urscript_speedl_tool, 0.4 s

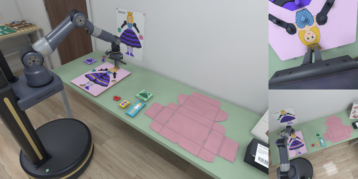R -137 725 1264, 0 100 -1, -80 0 61, 10. Base. Camera 763, 1 61 79, 100 -2 0

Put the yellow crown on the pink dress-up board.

speedl(in_tool([-0.001, 0.001, 0.011, 0.00, 0.00, 0.00]), a=5)
rq_move(255)
set_base([0.000, 0.000, 0.000])
